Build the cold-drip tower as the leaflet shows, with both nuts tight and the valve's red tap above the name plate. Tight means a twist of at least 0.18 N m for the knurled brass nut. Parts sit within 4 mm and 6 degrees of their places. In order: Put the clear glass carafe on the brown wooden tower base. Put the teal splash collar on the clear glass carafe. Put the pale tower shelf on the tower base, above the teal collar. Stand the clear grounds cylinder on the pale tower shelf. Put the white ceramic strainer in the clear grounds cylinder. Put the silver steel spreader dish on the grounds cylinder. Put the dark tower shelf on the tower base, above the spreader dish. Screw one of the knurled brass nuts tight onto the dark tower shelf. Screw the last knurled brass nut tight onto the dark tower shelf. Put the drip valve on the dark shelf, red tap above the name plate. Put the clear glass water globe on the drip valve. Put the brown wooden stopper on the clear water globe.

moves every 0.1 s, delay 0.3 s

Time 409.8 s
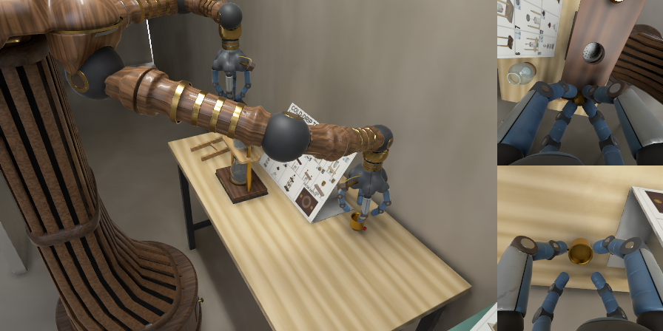C535 R590707482500600501523499597067t500456679i544500679m500543679r457500679e512599422 L480640563500600500490500400020t500519678i520500678m500479678r481500678e427575653

L499501500500547500500e500501501
L499500500500548500500
L499500500500548500500
L499501500500547500500t501491495i488500494m501514493r512500494e501503499
L499500500500547500500
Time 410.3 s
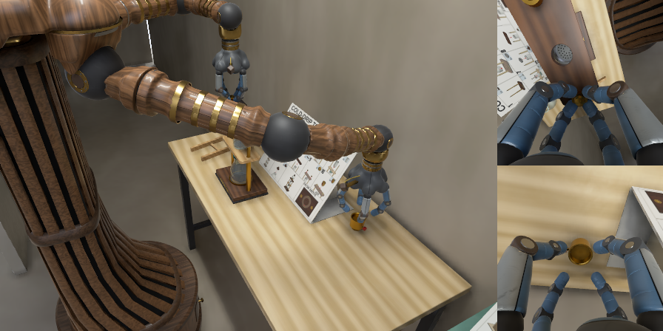C535 R590707482500600501523499597067t500456679i544500679m500543679r457500679e512599422 L480641564500600500425500434020t500519678i520499678m499479678r481500678e427575653

L499500500500547500500e501501499
L499500500499547500500
L498501500499547500500e500503499
L498500499500547500500
L498500499500548500500
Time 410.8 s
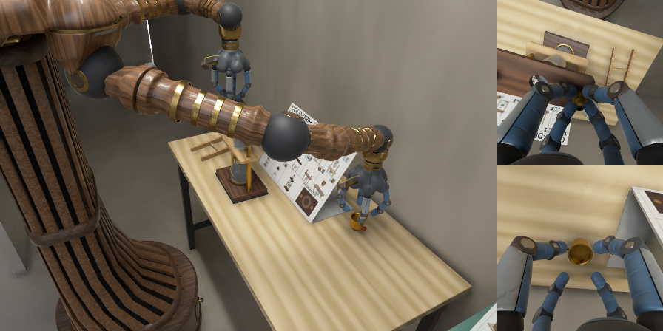C535 R590707482500600501523499597067t500456679i544500679m500543679r457500679e512599422 L480641564500600500402500518020t500519678i520499678m499480678r480500678e427576653

L498500499500548500500e501500500
L498500499500547500500
L498500499500547500500
L498500499500547500500e502501498
L498500499500547500500
